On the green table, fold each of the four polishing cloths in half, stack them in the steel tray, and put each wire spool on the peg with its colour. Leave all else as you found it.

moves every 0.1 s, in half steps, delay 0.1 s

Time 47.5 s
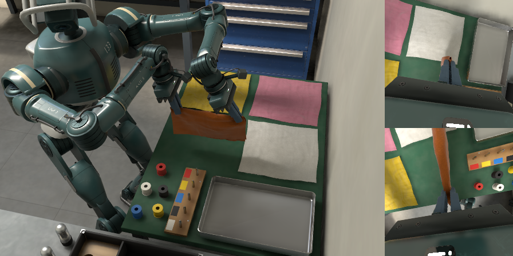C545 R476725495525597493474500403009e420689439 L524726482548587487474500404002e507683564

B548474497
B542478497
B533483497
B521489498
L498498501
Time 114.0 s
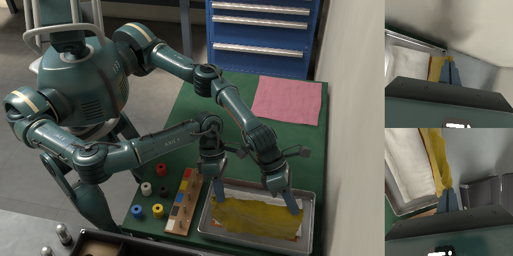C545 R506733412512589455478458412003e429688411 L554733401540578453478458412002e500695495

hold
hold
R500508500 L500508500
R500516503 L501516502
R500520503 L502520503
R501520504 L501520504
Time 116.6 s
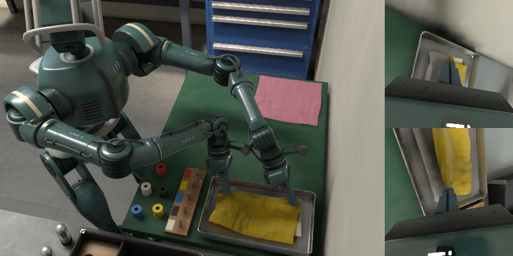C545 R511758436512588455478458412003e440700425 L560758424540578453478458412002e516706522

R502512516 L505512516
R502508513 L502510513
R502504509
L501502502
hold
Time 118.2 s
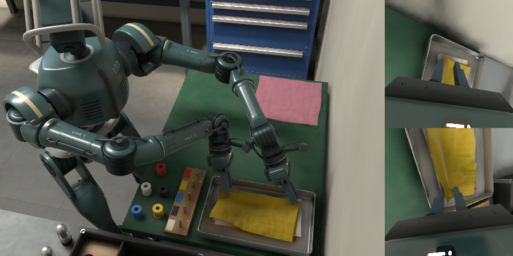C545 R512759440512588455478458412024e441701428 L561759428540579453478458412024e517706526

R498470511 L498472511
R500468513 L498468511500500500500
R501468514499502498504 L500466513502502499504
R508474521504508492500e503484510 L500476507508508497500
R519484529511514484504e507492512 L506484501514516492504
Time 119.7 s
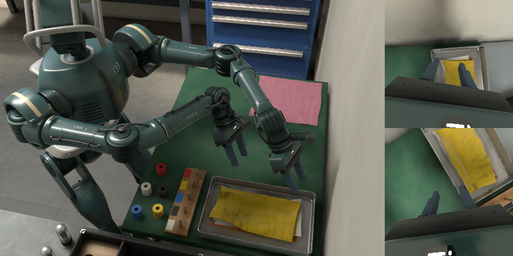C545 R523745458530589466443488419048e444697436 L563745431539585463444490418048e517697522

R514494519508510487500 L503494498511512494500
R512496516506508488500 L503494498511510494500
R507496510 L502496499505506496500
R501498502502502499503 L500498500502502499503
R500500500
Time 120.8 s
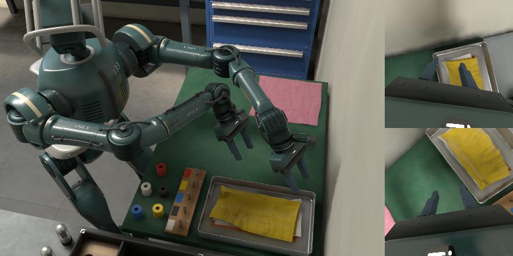C545 R527743462537588469436500423051e445698438 L564743431540586467436500423051e515695519

B498517524
B498522531
B497527537
B496531542
B496533545
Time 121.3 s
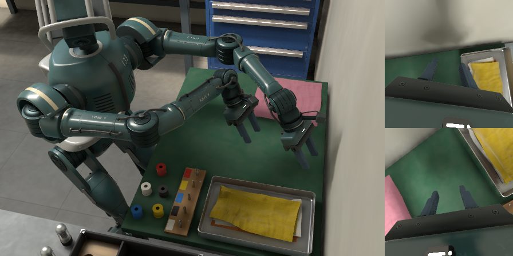C545 R537743484540588473444500417051e458698451 L577743456543586471444500417051e520695539

B496534548
B495534549
B495534548
B496533546
B496530542
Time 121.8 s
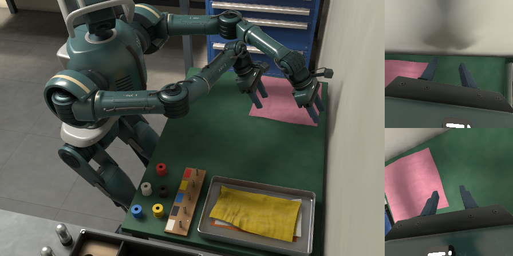C545 R549743526544588480459500409051e477698480 L593743506547586479460500409051e522695577

B497526537
B498522531
B498518525
B498512517
B499506508
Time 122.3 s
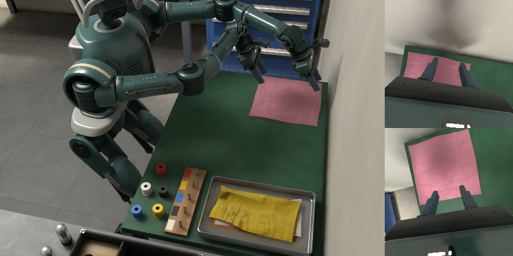C545 R553743558546588486472500404051e488698503 L600743545549586486472500404051e519695606

hold
hold
hold
hold
R500500500
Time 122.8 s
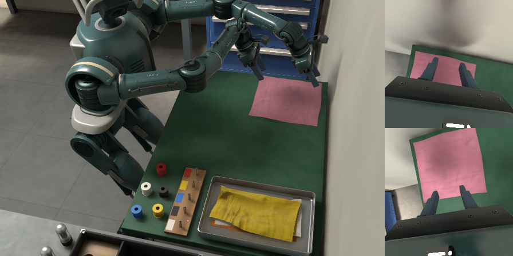C545 R553743562547588487473500404051e488698505 L600743549550586487473500404051e519695608

hold
hold
R502510499 L502510499
R503522498 L502522499
R505534496 L503538498
R506544498 L506548498
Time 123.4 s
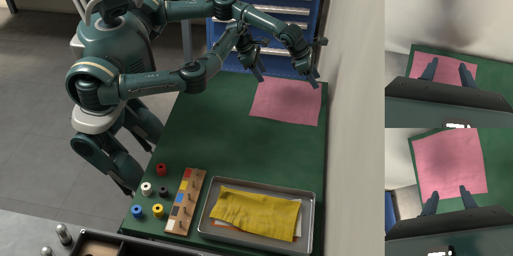C545 R553746561546588487473500404051e488699505 L600746548550586487473500404051e519696608

R508550497 L506554498500502500500
R508552497 L505554496
R506548498500502500500 L505550496
R505544496 L505546496
R503536498 L503538498
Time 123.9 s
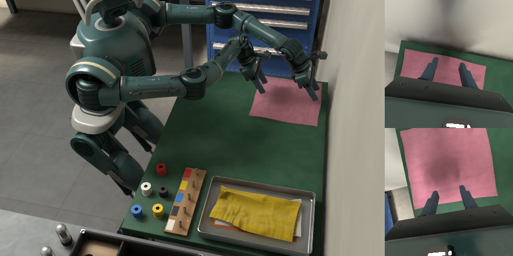C545 R555760560546588486472500404051e488706506 L602760548549586486473500404051e519703605

R503528498 L503532498
R503522500 L502524499
R500518500 L500518500
R498514501 L500512500
R500510500 L500510500
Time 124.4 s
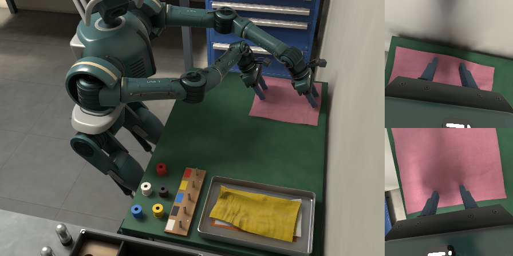C545 R556767560546588486472500404051e487711507 L602768547549586486473500404051e518708603

R500508500 L500508500
R500506500500500500497 L500506500
L500508500500500500497
hold
hold
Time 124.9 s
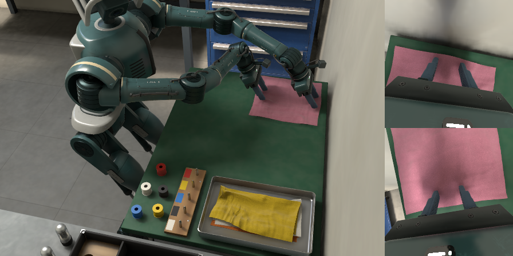C545 R556767560547587486472500404048e487711507 L602768547550586486473500404051e518708603

hold
hold
R500508500500500500503
Re501498502
hold
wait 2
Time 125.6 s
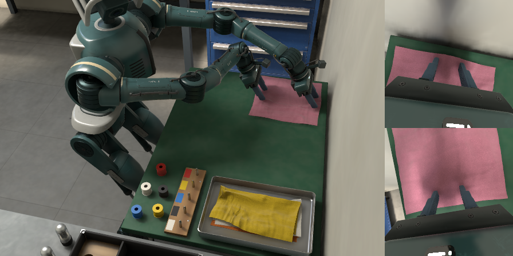C545 R556767560548587486472500404051e487711507 L602768547550585486473500404048e518708603

R502508499501500502493 L500508500501500502496
hold
hold
hold
R500508500501500502495 L501508502498500501494
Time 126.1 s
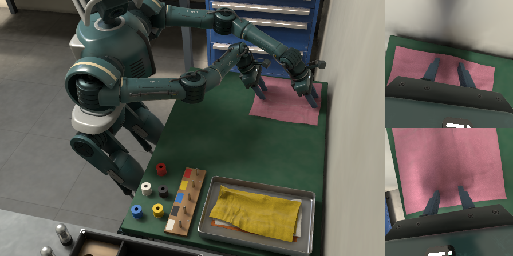C545 R556767560547587486472500404044e487711507 L602768547550586486473500404045e518708602

hold
hold
hold
R501508502501500502494 L501508502501500502495
hold
hold
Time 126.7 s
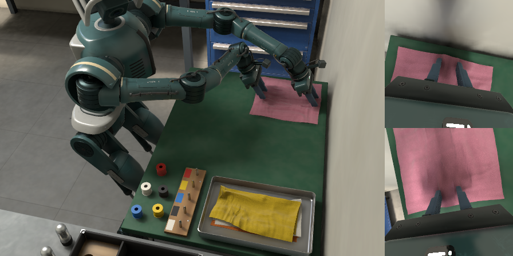C545 R556767560547587486472500404036e487711507 L602768547550585486473500404035e518708603

hold
R500508503501500502494 L500506500500500500495
hold
hold
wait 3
R498508501501500502495 L500508500501500502494
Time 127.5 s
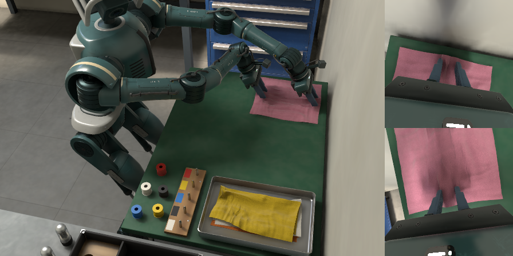C545 R556767560547587486472500404029e487711507 L602768547550585486473500404029e518708603

hold
hold
hold
hold
hold
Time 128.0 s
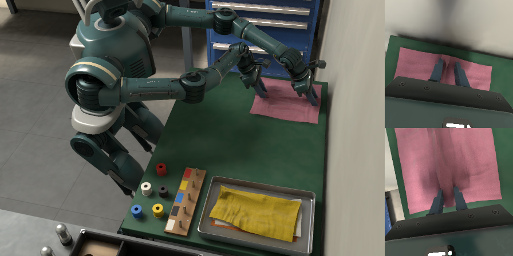C545 R556767560547587487472500404025e487711507 L602768547550585486473500404027e518708602

hold
hold
R501508502500500500494 L500506503500500500495
hold
hold
hold
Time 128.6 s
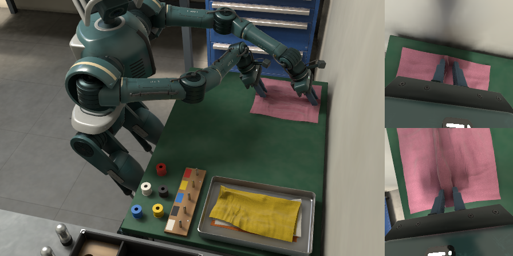C545 R556767560548587486472500404020e487711507 L602768547550585486472500404019e518708603

R498508501501500502494 L501508502500500503494
hold
hold
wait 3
R502502499500500500500 L502502499500500500500
hold
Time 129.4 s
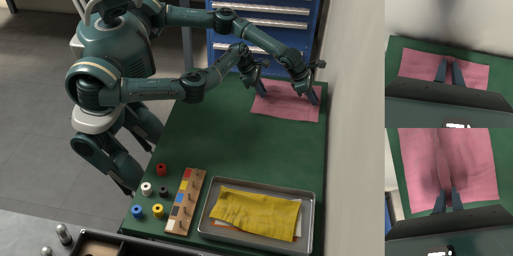C545 R556767560548587486472500404014e487711507 L602768547550586485472500404014e518708603

L501502502
R500502500
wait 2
R500504500500500500486 L500504500500500500487
R500506500 L500506500
hold
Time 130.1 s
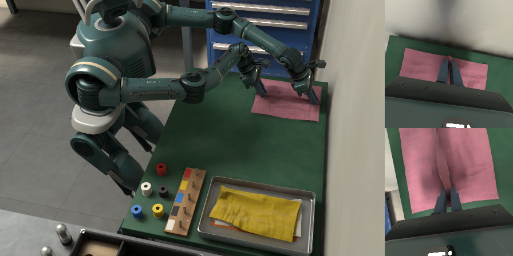C545 R556767560548587486472500404010e487711506 L602768547550585485472499404004e518708603

L502508503
hold
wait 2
R500498500 L502500503
R500490500 L502492503
R501480502 L501482502
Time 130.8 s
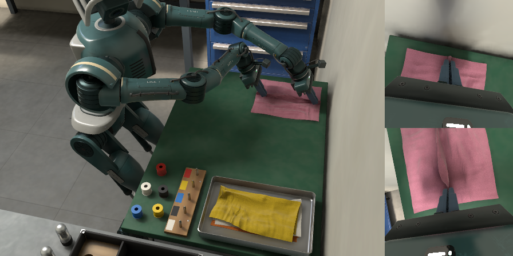C545 R556767560548587486472500404002e487711506 L602768547550586485472499404003e518708603

R500474500 L500472500
R498472501 L501470502
R500472500 L502470499
R500470500 L500470497
R500468500 L500466500
